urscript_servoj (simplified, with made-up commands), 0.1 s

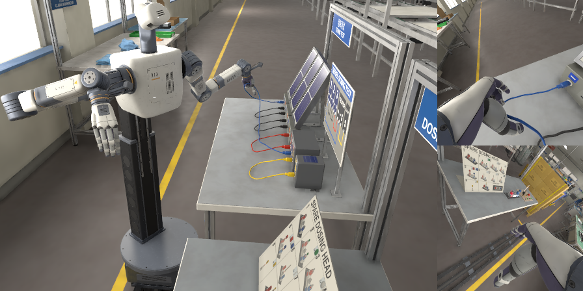R joints 107 104 -83 139 73 -89 57, 364 -422 325, 0 0 -100, 91 -42 0, 96, tips 15 -12 123, 21 106 124, 4 106 125, -13 107 122, -28 104 102. L joints -31 36 88 83 18 -82 63, 21 845 122, 31 13 -94, 64 -76 11, 51, tips 15 -1 124, 15 -91 125, 6 -43 74, -10 -40 66, -21 -39 59. Torso joints 780. Base. Camera 1333 -987 863, -59 67 -45, 75 66 0
right: servoj([1.8706, 1.8098, -1.4512, 2.4221, 1.2821, -1.5558, 0.9977])
right: rq_move(0)
right: set_thumb([0.015, -0.012, 0.123])
right: set_index([0.021, 0.106, 0.124])
right: set_middle([0.004, 0.106, 0.125])
right: set_ring([-0.013, 0.107, 0.122])
right: set_little([-0.028, 0.104, 0.102])
left: servoj([-0.5392, 0.6233, 1.5273, 1.4446, 0.3115, -1.4280, 1.0937])
left: rq_move(119)
left: set_thumb([0.015, -0.001, 0.124])
left: set_index([0.015, -0.091, 0.125])
left: set_middle([0.006, -0.043, 0.074])
left: set_ring([-0.010, -0.040, 0.066])
left: set_little([-0.021, -0.039, 0.059])
set_torso([0.780])
set_base([0.000, 0.000, 0.0000])

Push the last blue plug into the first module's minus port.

right: servoj([1.8690, 1.8105, -1.4537, 2.4231, 1.2792, -1.5533, 0.9989])
left: servoj([-0.5710, 0.6814, 1.4680, 1.3423, 0.3323, -1.5033, 1.0600])
left: rq_move(120)
set_torso([0.781])
set_base([0.000, 0.000, -0.0004])
